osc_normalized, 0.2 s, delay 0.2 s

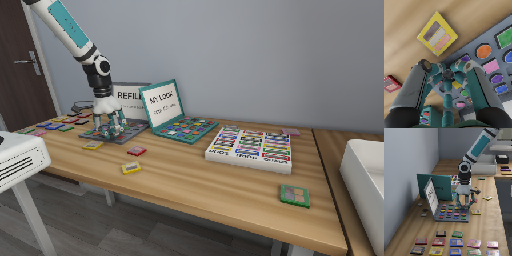R 448 -33 27, 0 0 -100, 100 -4 0, 28, tips 0 -21 147, 21 -6 147, 13 18 147, -13 18 146, -20 -6 147. Base. Camera -115 -586 333, 86 33 -38, 34 -94 -4

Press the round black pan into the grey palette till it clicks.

[-0.001, 0.000, 0.045, 0.000, 0.000, 0.000, 0.58, 0.000, -0.008, 0.000, 0.000, 0.000, 0.000, 0.000, 0.000, 0.000, 0.000, 0.000, 0.000, 0.000, 0.000, 0.000, 0.000, 0.000, 0.000]
